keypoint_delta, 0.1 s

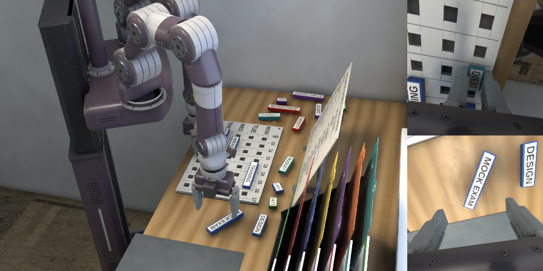R -45 1028 1072, 0 100 0, 93 1 -37, 94. L -92 1089 1412, 0 100 0, -95 0 30, 24. Base. Camera 1106, -5 59 81, 100 8 0

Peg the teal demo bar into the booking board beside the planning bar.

L500500499523501494477501508
